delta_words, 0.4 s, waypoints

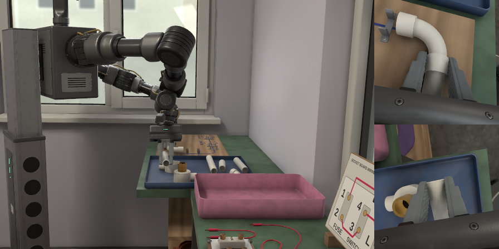R -66 354 1322, 5 91 -41, -99 1 -10, 23. L -73 406 1767, 3 67 -74, -100 0 -4, 29. Base. Camera 437, 0 17 99, 100 -2 0

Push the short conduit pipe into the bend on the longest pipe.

R right 122 up 28 away 112 tipnear 1 ccw 20 close 23 L down 1 close 29
